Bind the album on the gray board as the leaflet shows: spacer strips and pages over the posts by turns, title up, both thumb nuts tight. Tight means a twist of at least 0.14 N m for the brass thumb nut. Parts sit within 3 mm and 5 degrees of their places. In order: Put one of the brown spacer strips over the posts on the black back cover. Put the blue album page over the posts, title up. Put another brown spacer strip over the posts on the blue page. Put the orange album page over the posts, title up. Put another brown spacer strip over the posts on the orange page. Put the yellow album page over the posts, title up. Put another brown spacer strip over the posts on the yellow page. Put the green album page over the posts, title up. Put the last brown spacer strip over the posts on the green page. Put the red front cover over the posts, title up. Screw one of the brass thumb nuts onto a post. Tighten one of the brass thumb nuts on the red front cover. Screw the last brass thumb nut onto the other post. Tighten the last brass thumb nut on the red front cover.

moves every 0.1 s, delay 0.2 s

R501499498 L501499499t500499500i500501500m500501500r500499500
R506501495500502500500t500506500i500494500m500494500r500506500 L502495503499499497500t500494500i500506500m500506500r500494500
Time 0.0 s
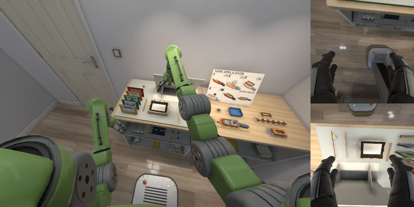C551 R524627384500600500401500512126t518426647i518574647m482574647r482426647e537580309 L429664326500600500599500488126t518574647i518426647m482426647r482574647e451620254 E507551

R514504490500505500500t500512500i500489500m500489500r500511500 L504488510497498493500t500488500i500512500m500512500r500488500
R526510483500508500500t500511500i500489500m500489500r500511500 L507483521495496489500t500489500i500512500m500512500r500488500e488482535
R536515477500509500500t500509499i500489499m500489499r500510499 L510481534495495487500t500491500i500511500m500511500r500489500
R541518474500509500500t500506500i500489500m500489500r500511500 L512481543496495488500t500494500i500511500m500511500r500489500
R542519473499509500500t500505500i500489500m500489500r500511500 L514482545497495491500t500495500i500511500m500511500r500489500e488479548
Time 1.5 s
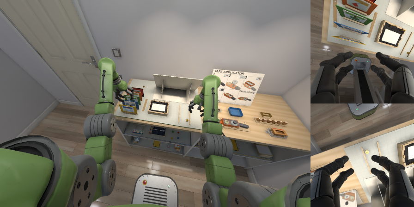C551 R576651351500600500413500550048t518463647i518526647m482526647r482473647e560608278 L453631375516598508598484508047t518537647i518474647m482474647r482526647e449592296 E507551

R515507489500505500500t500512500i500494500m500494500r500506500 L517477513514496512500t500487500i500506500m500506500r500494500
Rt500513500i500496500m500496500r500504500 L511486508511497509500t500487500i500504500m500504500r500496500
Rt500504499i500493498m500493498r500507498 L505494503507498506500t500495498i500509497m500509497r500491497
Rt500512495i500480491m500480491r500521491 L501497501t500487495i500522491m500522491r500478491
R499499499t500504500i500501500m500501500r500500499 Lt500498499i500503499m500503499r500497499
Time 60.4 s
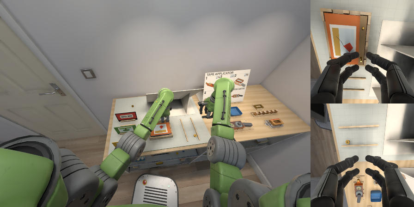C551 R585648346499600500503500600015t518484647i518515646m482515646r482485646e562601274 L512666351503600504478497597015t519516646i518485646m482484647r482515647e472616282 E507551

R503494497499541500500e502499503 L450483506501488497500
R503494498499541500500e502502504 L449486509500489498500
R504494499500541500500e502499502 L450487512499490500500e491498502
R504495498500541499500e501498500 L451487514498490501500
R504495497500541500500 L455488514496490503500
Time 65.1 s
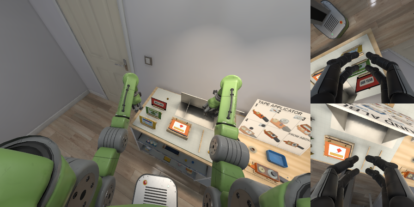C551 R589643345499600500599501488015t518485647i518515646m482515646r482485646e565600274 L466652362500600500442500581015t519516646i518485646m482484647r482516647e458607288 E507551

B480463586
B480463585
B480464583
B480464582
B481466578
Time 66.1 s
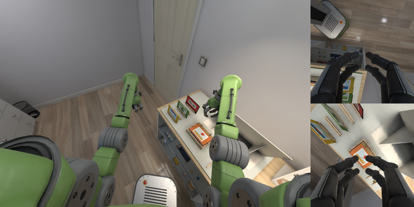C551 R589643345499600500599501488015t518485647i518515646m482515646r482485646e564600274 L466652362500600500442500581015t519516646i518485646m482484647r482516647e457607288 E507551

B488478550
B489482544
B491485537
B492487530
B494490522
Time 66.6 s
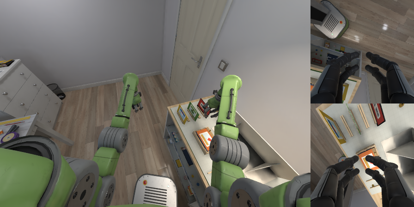C551 R589643345499600500599501488015t518485647i518515646m482515646r482485646e564600274 L466652362500600500442500581015t519516646i518485646m482484647r482516647e457607288 E507551

B496494515
B498497508
hold
B499499501
B499499502
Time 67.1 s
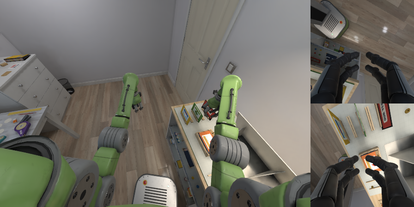C551 R589643345499600500599501488015t518485647i518515646m482515646r482485646e564600274 L466652362500600500442500581015t519516646i518485646m482484647r482516647e457607288 E507551

B499498505
B499497507
B498497508
B497496509
B497496510
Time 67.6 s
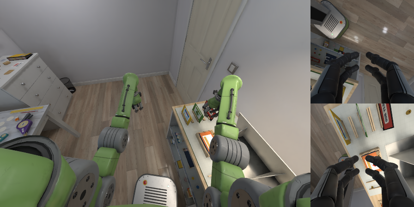C551 R589643344499600500599501488015t518485647i518515646m482515646r482485646e565600274 L466652362500600500442500581015t519516646i518485646m482484647r482516647e457607287 E507551

B497495512
B497495513
B496494514
B496493515
B496493516
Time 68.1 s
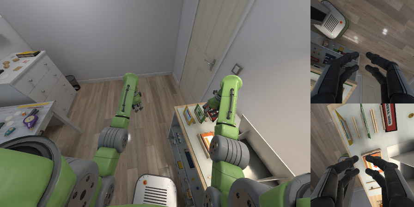C551 R589643344499600500599501488015t518485647i518515646m482515646r482485646e565600274 L466652362500600500442500581015t519516646i518485646m482484647r482516647e457607287 E507551

B496493516
B495493517
B495493518
B495493518
B495492518
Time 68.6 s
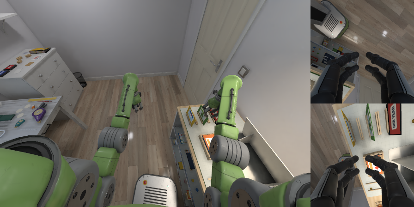C551 R589643344499600500599501488015t518485647i518515646m482515646r482485646e564600274 L466652362500600500442500581015t519516646i518485646m482484647r482516647e457607287 E507551

B495492518
B496492518
B496492518
B495493518
B495493517
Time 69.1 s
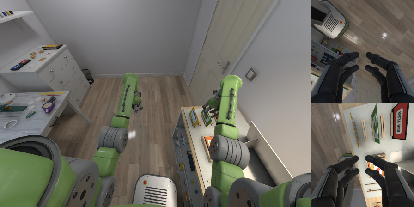C551 R589643345499600500599501488015t518485647i518515646m482515646r482485646e565600274 L466652362500600500442500581015t519516646i518485646m482484647r482516647e457607287 E507551

B496493516
B496493515
B496494515
B496494514
B497495512
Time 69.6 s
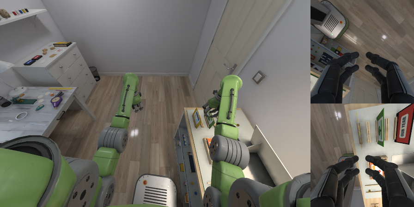C551 R589643344499600500599501488015t518485647i518515646m482515646r482485646e565600274 L466652362500600500442500581015t519516646i518485646m482484647r482516647e457607287 E507551

B497495511
B498496510
B498496509
B498497507
B498498506
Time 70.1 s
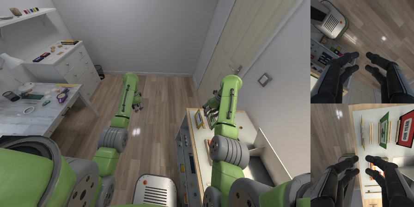C551 R589643345499600500599501488015t518485647i518515646m482515646r482485646e565600274 L466652362500600500442500581015t519516646i518485646m482484647r482516647e457607287 E507551

B499499504
B499499503
R499499499
hold
hold
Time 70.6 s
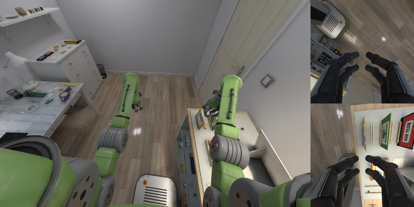C551 R589643344499600500599501488015t518485647i518515646m482515646r482485646e565600274 L466652362500600500442500581015t519516646i518485646m482484647r482516647e457607287 E507551

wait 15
E493500
E472502
E440504
E406506
E378508
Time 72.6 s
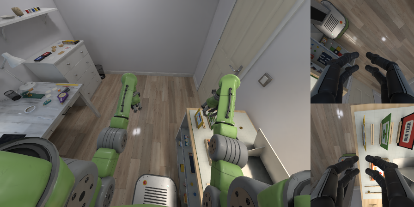C551 R582643349499600500600501493015t518485647i518515646m482515646r482485646e562600277 L459652360500600500437500578015t519516646i518485646m482484647r482516647e454607285 E504551

E360509
E356509
E365508
E387507
E419505
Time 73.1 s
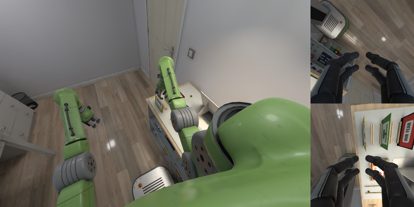C553 R492642375499600499583501556015t518485647i518515646m482515646r482485646e520599306 L387651307500600500403500523015t519516646i518485646m482484647r482516647e430606245 E466553

hold
hold
hold
hold
hold
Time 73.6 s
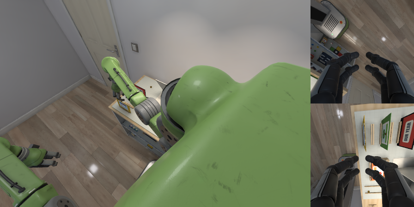C555 R442642364499600499559501581015t518485647i518515646m482515646r482485646e492598308 L368651264500600500401500488015t519516646i518485646m482484647r482516647e429606221 E446554

hold
hold
R497508503
R492518509500499500500
R485529515500498501500
R482536519500498501500
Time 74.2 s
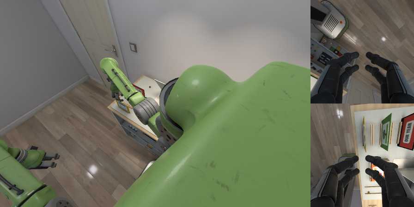C555 R440646366500600498558501582015t518485647i518515646m482515646r482485646e490600310 L368651264500600500401500488015t519516646i518485646m482484647r482516647e429606221 E446554

R482537520500498501500
R483534519500498502500
R486527514
R491520510501499502500
R495510504
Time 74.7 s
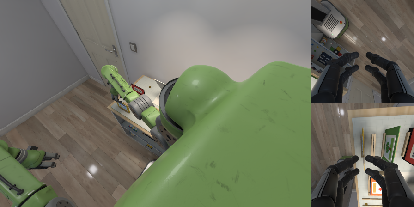C555 R431664375499600496555504583015t518485647i518515646m482515646r482485646e483605319 L368651264500600500401500488015t519516646i518485646m482484647r482516647e429606220 E446554

hold
hold
R501499499
R501501500
R500507500
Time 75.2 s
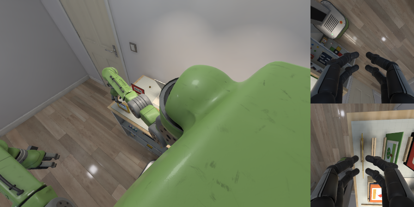C555 R430667376498600497555504584015t518485647i518515646m482515646r482485646e482606320 L368651264500600500401500488015t519516646i518485646m482484647r482516647e429606220 E446554

R500513499500499500500
R500517499
R501518499
R501513499
R501508499
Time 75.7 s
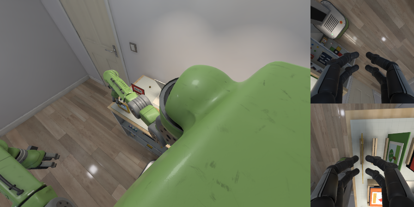C555 R429674377498600497554504584015t518485647i518515646m482515646r482485646e482608320 L368651264500600500401500488015t519516646i518485646m482484647r482516647e429606220 E446554

hold
hold
hold
Rt500503500i500498500m500498500r500502500
Rt500505500i500496500m500496500r500505500
Rt500505500
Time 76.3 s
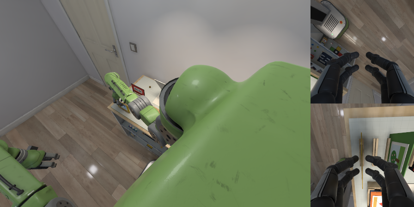C555 R429676377498600497554504584014t518485647i518515646m482515646r482485646e482609320 L368651264500600500401500488015t519516646i518485646m482484647r482516647e429606220 E446554

Rt500505500i500496500m500496500r500505500
Rt500505500i500496500m500496500r500505500
Rt500505500i500496500m500496500r500505500
Rt500500499i500496500m500496500r500505500
Rt500499499i500495500m500498500r500500499
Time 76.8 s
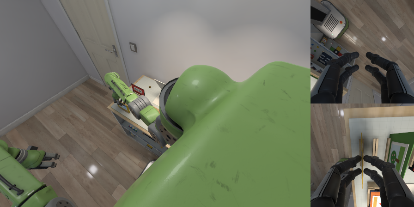C555 R429676377498600497554504584002t518492647i518510646m482509646r482491647e482609320 L368651264500600500401500488015t519516646i518485646m482484647r482516647e429606220 E446554

Rt500509496i500489495m500489495r500512494
Rt500518492i500478488m500478488r500524487
Rt500523488i500471481m500470481r500533480
Ri500471481r500531481
Rr500529482
hold
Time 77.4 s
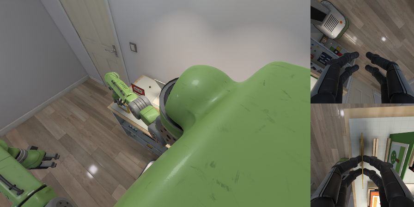C555 R429676377498600497554504584000t518495646i518507646m482506646r482494646e482609320 L368651264500600500401500488015t519516646i518485646m482484647r482516647e429606220 E446554

hold
R501495499
R501489499e499498501
R500479500e499495501
R501475499500498499500
R502479498498492496500
R504488497495485493500
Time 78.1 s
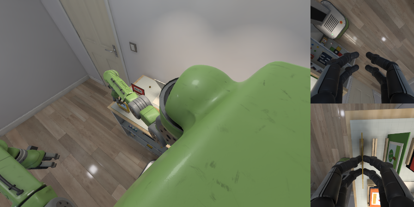C555 R429669377498600498553503585000t518495646i518507646m482507646r482495646e482607320 L368651264500600500401500488015t519516646i518485646m482484647r482516647e429606220 E446554

R506491499493480490500
R508491500493478489500
R510491500494477488500
R512492499494476488500
R515491499494476488500
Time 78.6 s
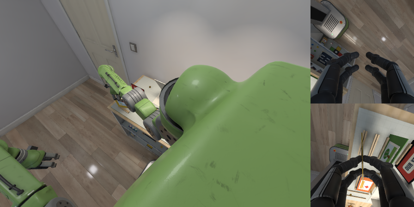C555 R433664376518598490521506597000t518495646i518507646m482507646r482495646e475598326 L368651264500600500401500488015t519516646i518485646m482484647r482516647e429606220 E446554

R516492500495477487500
R517493500496477487500e489498501
R518494500496477487500e492504497
R520495500496477486500
R521495499496478486500
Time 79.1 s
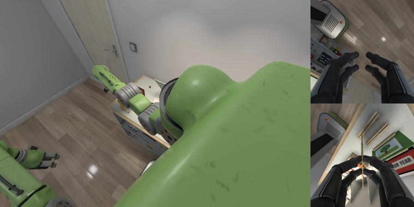C555 R442660378544590494481516597000t518495646i518507646m482507646r482495646e470595327 L368650264500600500401500488015t519516646i518485646m482484647r482516647e429605220 E446554

R522496498497478485500
R523497498497478485500
R524498497497478485500e506518483
R524498496497478484500e509518481
R524500494498478483500
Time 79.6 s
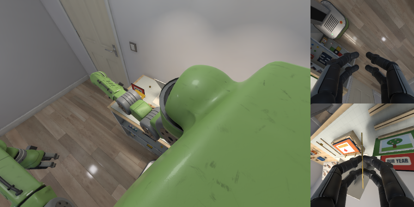C555 R454658378565576511450531581000t518495646i518507646m482507646r482495646e472603320 L368650264500600500401500488015t519516646i518485646m482484647r482516647e429606220 E446554

R524502493498479483500
R524503491498479483500t500521488r500528483
R524504489497479483500
R524506486497480482500
R522507483497481481500
